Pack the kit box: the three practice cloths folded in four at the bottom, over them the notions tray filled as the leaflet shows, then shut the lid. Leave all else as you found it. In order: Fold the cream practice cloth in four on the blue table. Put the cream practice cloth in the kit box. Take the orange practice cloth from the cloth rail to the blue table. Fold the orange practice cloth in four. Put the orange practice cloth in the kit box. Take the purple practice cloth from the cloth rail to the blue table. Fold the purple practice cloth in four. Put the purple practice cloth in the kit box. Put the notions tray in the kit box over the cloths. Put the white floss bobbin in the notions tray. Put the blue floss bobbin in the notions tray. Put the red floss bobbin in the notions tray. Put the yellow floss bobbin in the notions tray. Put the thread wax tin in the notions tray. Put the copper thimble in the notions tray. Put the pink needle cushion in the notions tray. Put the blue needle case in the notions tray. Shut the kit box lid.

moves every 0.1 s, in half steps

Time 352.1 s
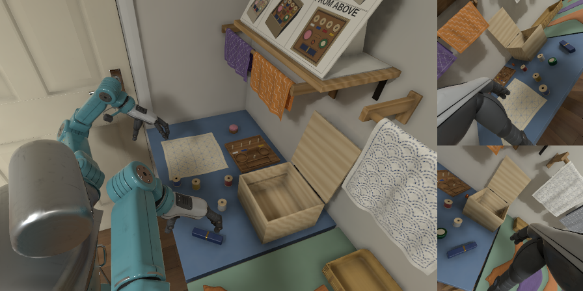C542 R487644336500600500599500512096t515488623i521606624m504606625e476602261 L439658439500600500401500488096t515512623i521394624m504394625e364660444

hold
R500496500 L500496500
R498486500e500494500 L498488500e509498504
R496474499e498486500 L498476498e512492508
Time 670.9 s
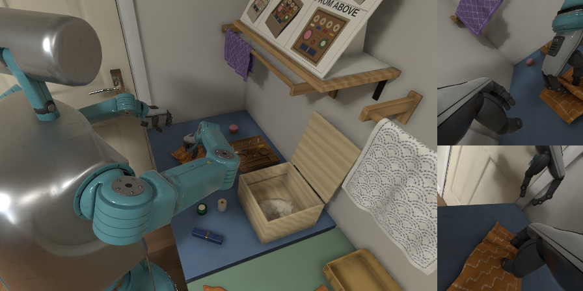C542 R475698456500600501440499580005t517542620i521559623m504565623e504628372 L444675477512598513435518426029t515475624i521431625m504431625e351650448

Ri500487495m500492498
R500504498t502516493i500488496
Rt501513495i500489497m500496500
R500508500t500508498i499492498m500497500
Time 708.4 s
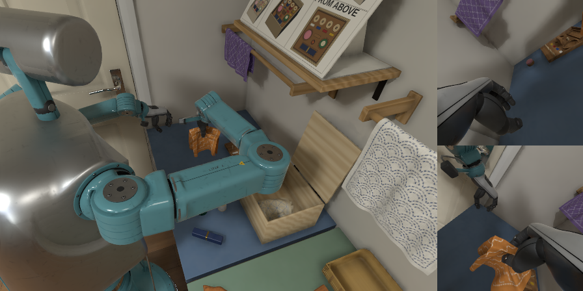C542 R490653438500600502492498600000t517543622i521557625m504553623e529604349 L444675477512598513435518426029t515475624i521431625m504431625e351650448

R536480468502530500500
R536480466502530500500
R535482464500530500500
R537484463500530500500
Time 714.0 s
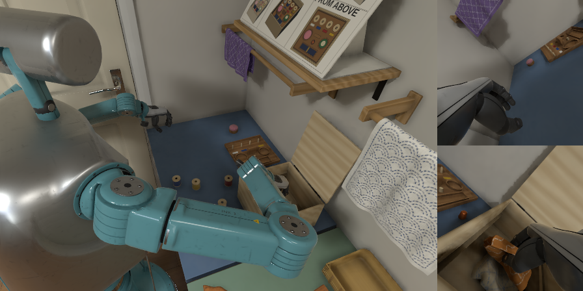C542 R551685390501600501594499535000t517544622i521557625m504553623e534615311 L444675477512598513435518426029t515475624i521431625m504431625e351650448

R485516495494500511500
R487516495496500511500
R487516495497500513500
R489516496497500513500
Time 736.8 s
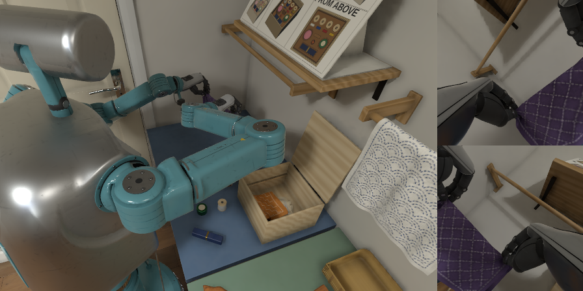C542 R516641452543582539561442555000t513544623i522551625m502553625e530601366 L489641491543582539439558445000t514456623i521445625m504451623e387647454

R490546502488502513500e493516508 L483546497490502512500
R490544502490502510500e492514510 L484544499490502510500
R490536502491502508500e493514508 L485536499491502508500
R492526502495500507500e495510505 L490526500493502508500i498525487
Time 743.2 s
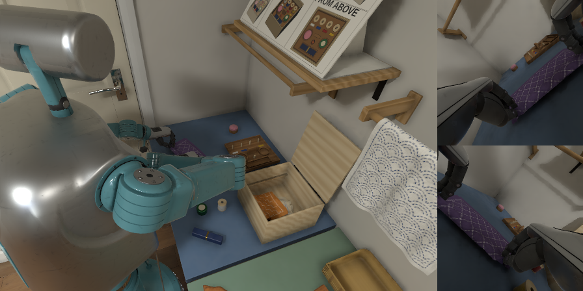C542 R479695431524595519575469559000t512543622i521553625m503555625e510634374 L449695468524595519425530441000t515456622i522444625m504448624e347656437

R492498493t503486502i499511501m501508500 L493498495t500514502i499492500m500488502
R493496495t502491502i500507501m501504501 L492496493t500509502i499495500m500495501
R493492495t501491500i500508500m500507500 L492492493t500509500i500493500m500493500
R493488495t500498500i500501500m500502500 L495488495t500502500i500498500m500499500
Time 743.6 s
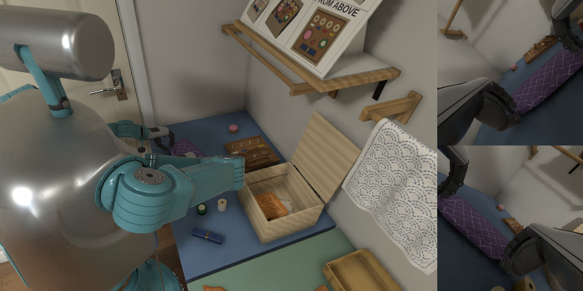C542 R478694429524595519575469559016t516531625i521562625m504562625e510635374 L448694467524595519425530441016t515469625i521438625m504438625e345656436

R495482497t500495500i500505500m500506500 L497484497t500505500i500495500m500495500
R498478498t500498500i500502500m500502500 L498478498t500502500i500498500m500498500
R500472500t500496500i500504500m500504500e508482507 L498470500t500504500i500496500m500496500
R500468500 L500468500
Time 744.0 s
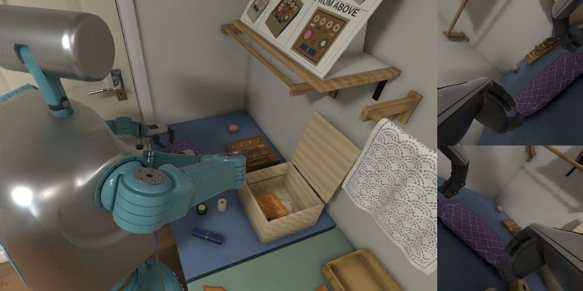C542 R477689429524595519575469559024t515527624i521566625m504566625e510633375 L447689467524595519425530441024t515473624i521434625m504434625e344655437

R500478500 L500478500m500498500
R500492500
hold
R500500500
hold
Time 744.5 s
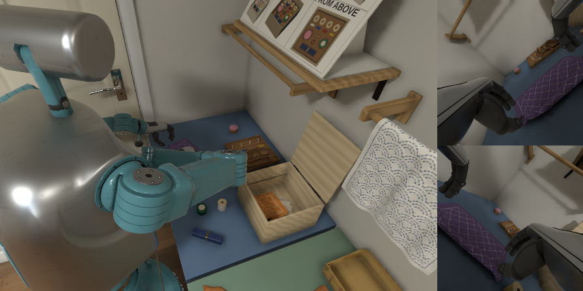C542 R477686429524595519575469559027t515526624i521568626m504568625e511631375 L447686467524595519425530441027t515474624i521432625m504432625e344654438

R502498502500496500500t500499500i500501500m500501500 L500496502
R503492503497490503500 L499490506498498500500
R503484505495482505500t500497500i500503500m500503500 L497482513497498503500e502486518
R506478509493474506500 L494476518497496505500e503484524
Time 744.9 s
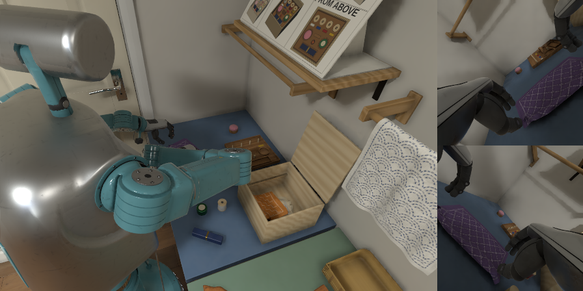C542 R477684430520596519569473567031t515524624i521570626m504570625e514629374 L446684468522596518426528439027t515475624i521432625m504432625e344653440

R506478511493468506500t500497500i500503500m500503500 L494474518497494505500e507486523
R507478513491468508500 L496476517495494505500
R505480513491468508500t500497500i500503500m500503500 L495478515495496505500
R505484513493468508500e533462481 L495482513495496507500
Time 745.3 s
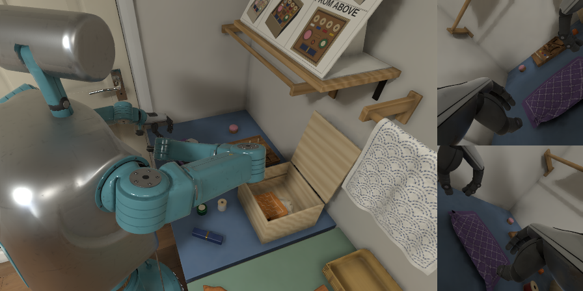C542 R478680432511598517553480582037t515521624i521573626m504573625e522621371 L445679472518597515427523436027t515475624i521432625m504432625e346650445

R505490515493468506500t500496500i500503500m500503500e529464482 L494486511495494505500
R505494515493468504500e525468482 L496490511497494503500
R503496516494468501500t500496500i500503500m500503500e521472485 L498492511498494502500
R504496518494468501500i500503500 L498492509
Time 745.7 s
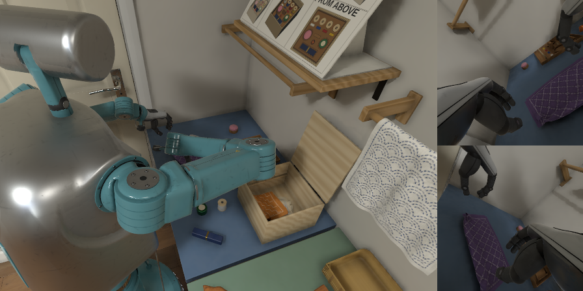C542 R479679435506599514532485593044t515517624i521576626m504577625e527614367 L444677474515598514429520432027t515475624i521432625m504432625e348649446

R504496518494468501500t500496500i500504500m500504500 L496492509498496502500
R504496520494466501500 L495492507498494500500
R504498520494466501500t500496500i500503500m500504500 L497494507498494500500
R504498520494468501500t500498500m500502500 L499496506500494502500
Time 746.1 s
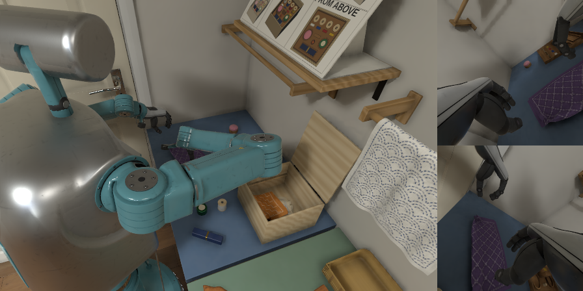C542 R479678439502599510509490599052t515513624i521580626m504581625e530609365 L443676475514598513432519429027t515475624i521432625m504432625e348649447

R500498520494468501500t500497500i500503500m500503500e503466503 L499496506500494502500
R500500520494468501500i500503500 L498496502498496500500
R499498523494468501500t500496500i500504500m500503500 L498498502498496500500
R499500523494468501500
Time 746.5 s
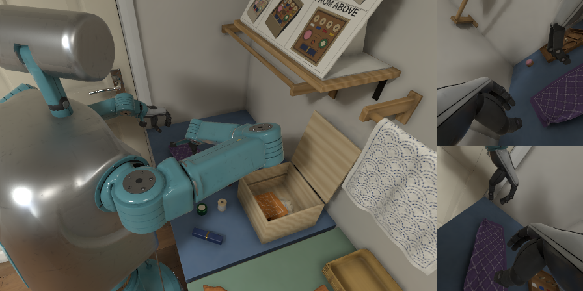C542 R479678444500600506485494599059t515510624i521584626m504584625e529603367 L443675476513598513434518427027t515475624i521432625m504432625e349649447

R497500523494466501500t500497500i500503500m500503500 L500500500500498500500
R495504524496466499500
R493506526498468498500t500497500i500503500m500503500
R493508526496468499500e467474536
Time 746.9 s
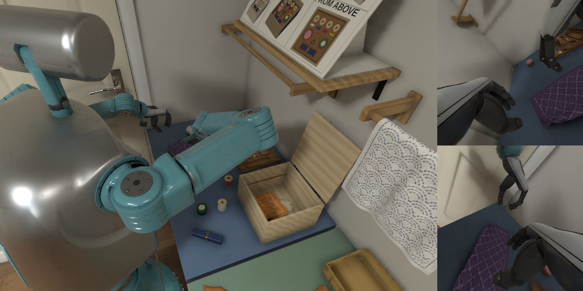C542 R478679449499600503462497592065t515507624i521587626m504587625e524596373 L443675476513598513434518427027t515475624i521432625m504432625e350649447

R492508528498468498500t501497500i500503500m500503500e473500528
R490510531498466498500e483538518
R489512525498470498500t500497500i500502500m500503500
R491510516498476500500t500498500
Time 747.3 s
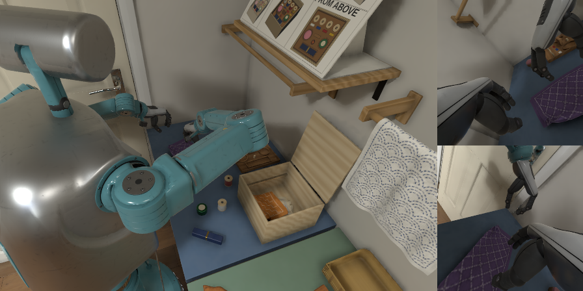C542 R476681454500600500443500582071t515504624i521590626m504590625e520600377 L443675476512598513434518427027t515475624i521432625m504432625e350649447

R494506509500486500500m500501500
R499502504500494500500
hold
R500500500
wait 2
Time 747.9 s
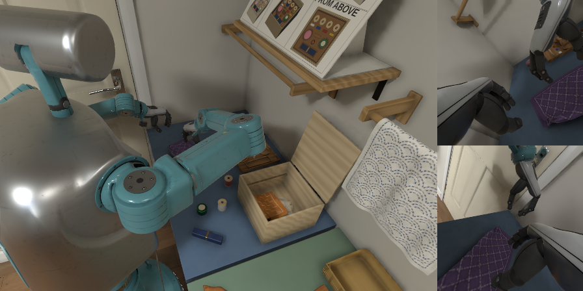C542 R476682455500600500439500579072t515503625i521590626m504590625e519604378 L443675476513598513434518427027t515475624i521432625m504432625e350649447

R496508499
R492516500t500499500i500501500m500501500
R485526499500502500500
R484530499t500498500i500502500m500502500
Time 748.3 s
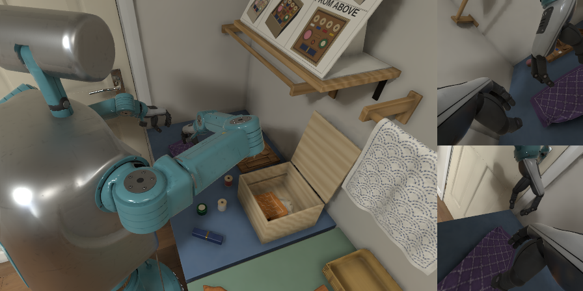C542 R474685455500600500440500580073t515503625i521591626m504591625e518606379 L443675476512598513434518427027t515475624i521432625m504432625e350649447

R488534501500502498500
R492536500
R491538498
R494536499
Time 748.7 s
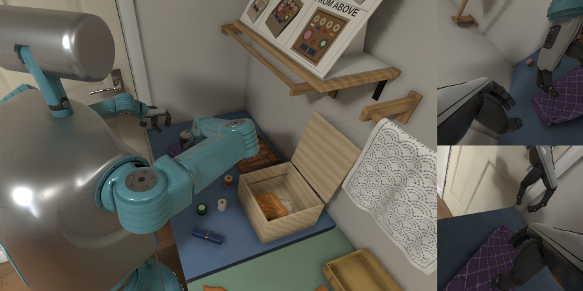C542 R472692455500600500440500580076t515501625i521592626m504592625e516610380 L443675476512598513434518427027t515475624i521432625m504432625e350649447

R496530499e489514504
R500520500
R500510498
hold
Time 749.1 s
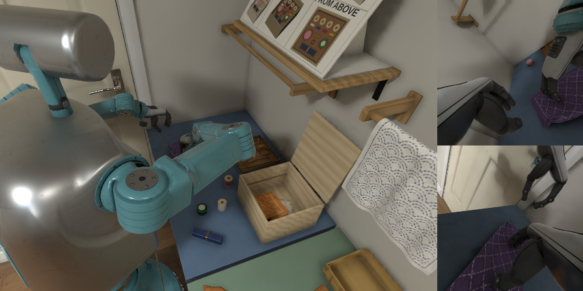C542 R471697455500600500440500580076t515501625i521592626m504592625e514613381 L443675476513598513434518427027t515475624i521432625m504432625e350649447

hold
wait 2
R500502500
R500504502
R500506500
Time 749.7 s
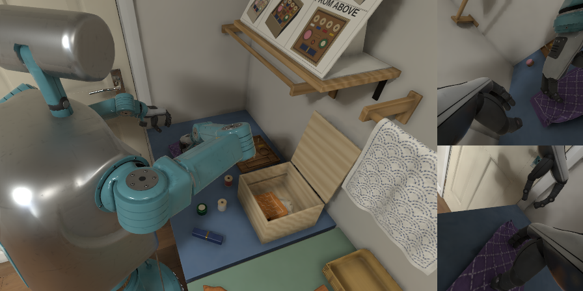C542 R471697455501600500440500580076t515501625i521592626m504592625e514613381 L443675476513598513434518427027t515475624i521432625m504432625e350649447

R500506500
R500508500
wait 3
Rm500501501
hold
Rt500501500i500500499
R502508498m500502501
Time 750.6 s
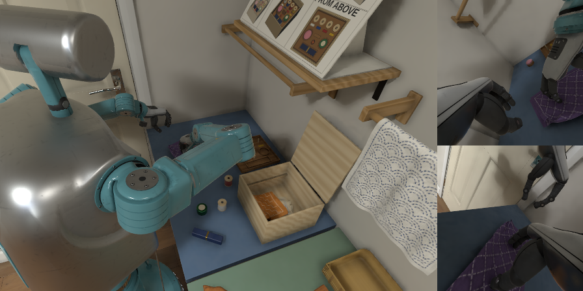C542 R471698455500600501440499580076t515501624i521592625m504591625e514614381 L443675476513598513434518427027t515475624i521432625m504432625e350649447

hold
Rt500503500i500499501m500500501
Rt500507501i500494501m500498500
Rt500513501i500490501m500495500
Rt500517500i500488500m500494500
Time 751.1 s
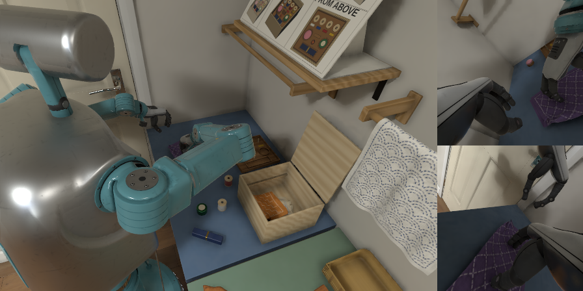C542 R471697455500600501440500580069t515504625i521587626m504590625e514613381 L443675476513598513434518427027t515475624i521432625m504432625e350649447

R500506498t501520499i500488499m500493500
Rt501521497i500487498m500492499
Rt501514498i500490499m500492499
Rt500503499i500498500m500497500
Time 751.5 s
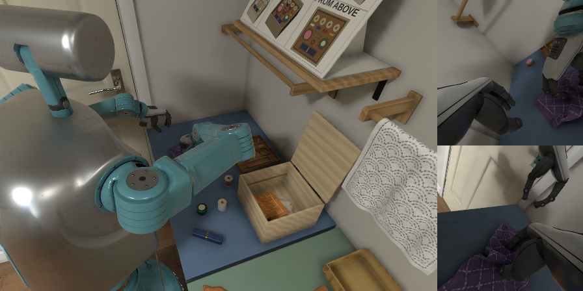C542 R471698455501600500440500580036t516526623i521573624m504580624e514613381 L443675476513598513434518427027t515475624i521432625m504432625e350649447

Rt500489501i500508501m500503501
Rt499482502i500514501m500507501
Rt499482501i500514501m500507501
Rt500486500i500511500m500506500
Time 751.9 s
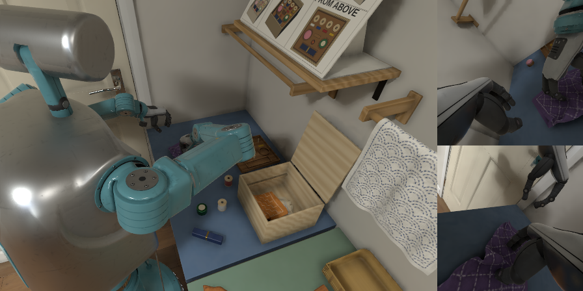C542 R471697455500600500440500580057t515512625i521584626m504585625e514613381 L443675476513598513434518427027t515475624i521432625m504432625e350649447

Rt500489499i500507499
hold
Rt500501500i500499500m500499501
R500506500t501509501i500494501m500498501
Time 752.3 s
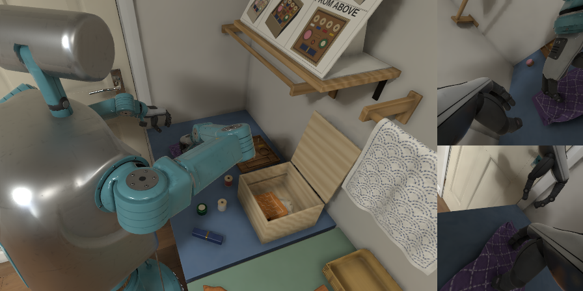C542 R471698455500600501440500580070t515503624i521590625m504587625e514613381 L443675476513598513434518427027t515475624i521432625m504432625e350649447

R500508498t501524499i500485500m500494500
R502508498t502537494i500477498m500489499
R502508498498500500500t503540490i499475495m500486497
Rt502524493i500481496m500486498
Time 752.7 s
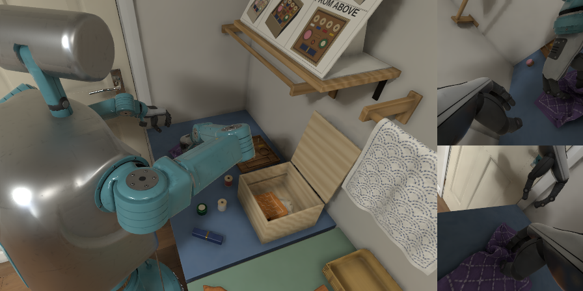C542 R471698455500600500440500580018t517538620i521567623m505575623e514614381 L443675476513598513434518427027t515475624i521432625m504432625e350649447

R500506498t501508498i500491498m500490499
Rt499494503i500501501m500498501
Rt498479506i500512502m500508502
Rt498471506i500519503m500513503
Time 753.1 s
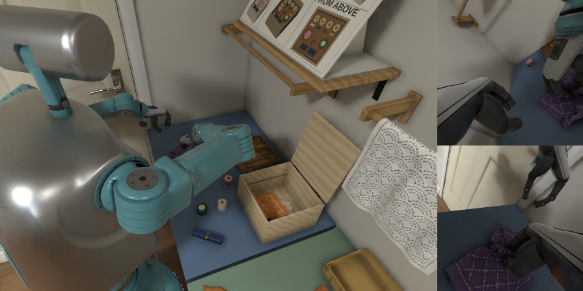C542 R471698455500600500441500580013t516538621i521563623m504569623e514614381 L443675476513598513434518427027t515475624i521432625m504432625e350649447

Rt499474504i501519503m500513503
Rt499479502i501515502m500510502
Rt500485500i501510500m499507501
Rt500490500
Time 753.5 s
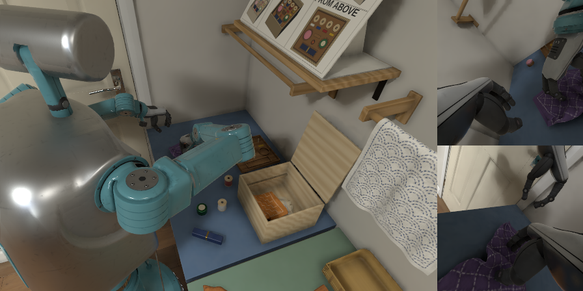C542 R471697455500600500441500580056t515510624i521582626m504581625e514614381 L443675476513598513434518427027t515475624i521432625m504432625e350649447

R502508498t500496500i500502500m499501501
Rt501514499i500494500m500498500
Rt502531496i499483499m500492499
Rt503543489i499475495m500488497
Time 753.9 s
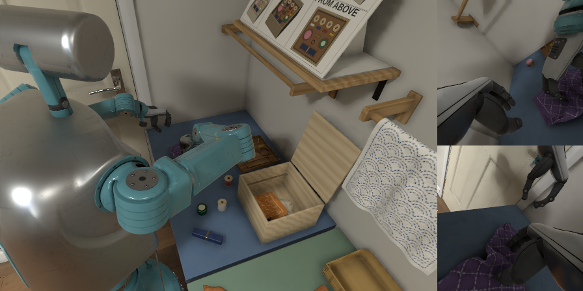C542 R471697455500600500440500580044t515520624i521578625m504578625e514614381 L443675476513598513434518427027t515475624i521432625m504432625e350649447

Rt503534490i499478495m500487497
Rt501514495i500487497m500490498
Rt499498503i500497501m500495501
Rt499492505i500500502m500498502
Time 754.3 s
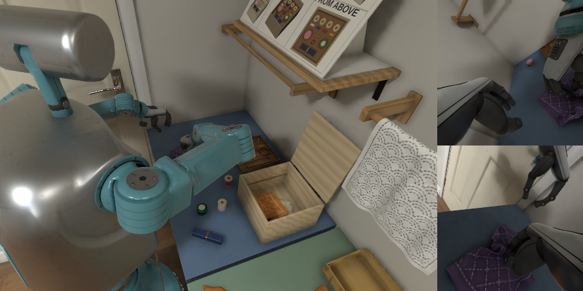C542 R471698455500600500441500580003t517545618i521562623m504566623e514614381 L443675476513598513434518427027t515475624i521432625m504432625e350649447

Rt499492504i500502501
Rt499494503i500502501m500498501
R500504498t499495502
Rt499495502i500503501m500499501
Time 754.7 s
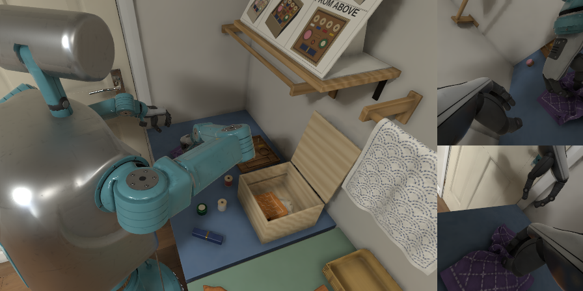C542 R471698455500600500441500580010t516538622i520562624m504564624e514614381 L443675476513598513434518427027t515475624i521432625m504432625e350649447

hold
Rt500496501
Rt500496501
Rt500497501
Rt500502500i500499500m500499500
Rt501507498i500496499m500497499
R500508498t501509497i500494499
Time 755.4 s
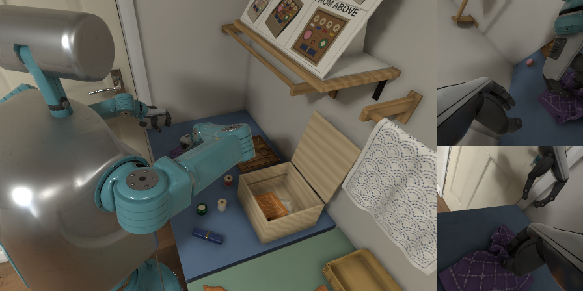C542 R471698455500600500441500580008t516538622i520562624m504562624e514614381 L443675476513598513434518427027t515475624i521432625m504432625e350649447

Rt501508497m500497499
Rt502515494i500490497m501494498
Rt503520491i500486495m501492498
Rt503524488i500483493m500491497
Rt503525486i499482492m500490496
Rt503526486i498481492m500489496
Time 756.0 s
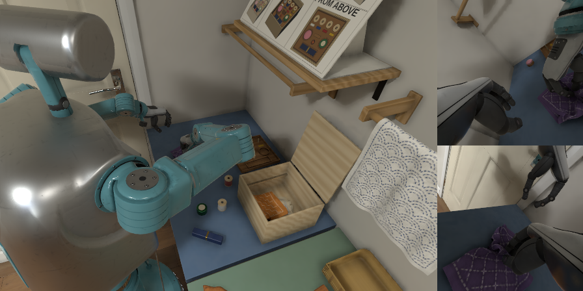C542 R471698455500600500441500580001t517543621i522559624m504560624e514614381 L443675476513598513434518427027t515475624i521432625m504432625e350649447

hold
Rt504526486i500480492
R502508500t504527485i501479491m501489495
hold
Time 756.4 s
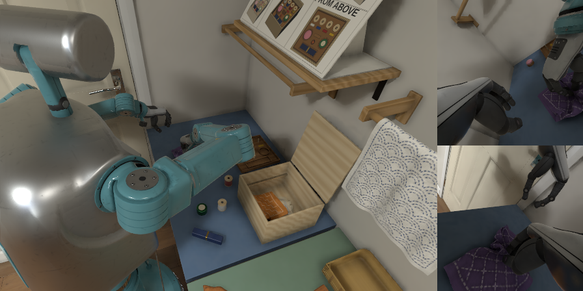C542 R471698455500600500440500580000t515543621i518559624m504558624e514614381 L443675476513598513434518427027t515475624i521432625m504432625e350649447

hold
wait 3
R502502498
R502494498
R502486498t505528485
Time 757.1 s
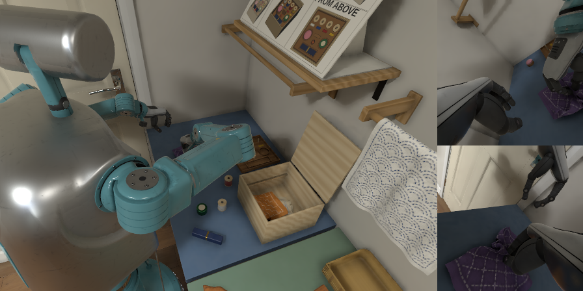C542 R471697455500600500440500580000t515543621i516559624m504557624e514614381 L443675476512598513434518427027t515475624i521432625m504432625e350649447

R500478500
R500474500i503479491
R498472500i503478491
R500472500
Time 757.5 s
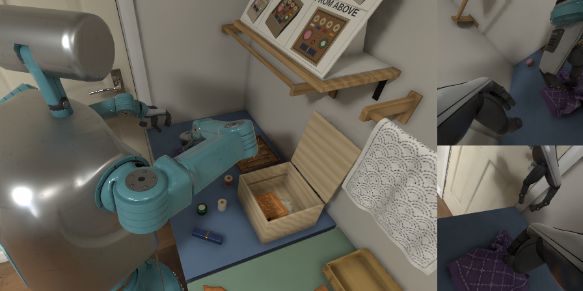C542 R472692455500600500440500580000t516543622i519559624m504557624e516610380 L443675476513598513434518427027t515475624i521432625m504432625e350649447

R500474500t504529484m500489495
R500476500
R500476500t500531483m501488495
R500480500
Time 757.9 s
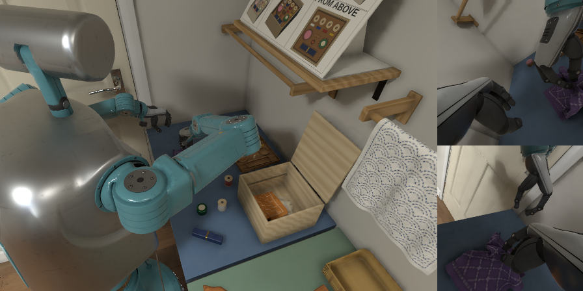C542 R471687455500600500440500580000t521542622i527557624m504557624e517606380 L443675476513598513434518427027t515475624i521432625m504432625e350649447

R500486502
R500492500
hold
hold
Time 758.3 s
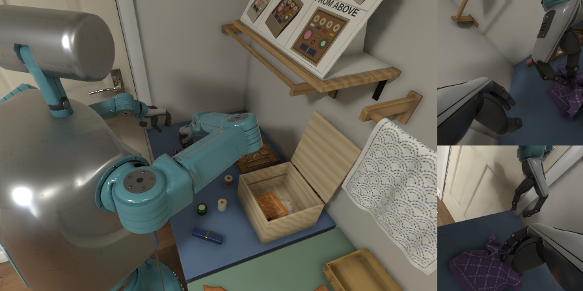C542 R472685455500600500441500580000t521542622i528557625m505557625e517605380 L443675476513598513434518427027t515475624i521432625m504432625e350649447

hold
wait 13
R500506500
R498512500e495500503
R498518500
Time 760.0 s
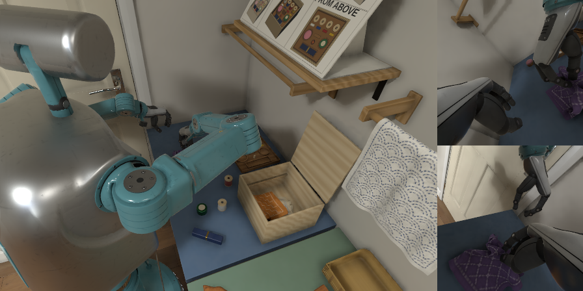C542 R471687455500600500440500580000t521542622i528557625m505557625e517605380 L443675476513598513434518427027t515475624i521432625m504432625e350649447

R500520502500502500500
R500522502
R500522502
R498522500
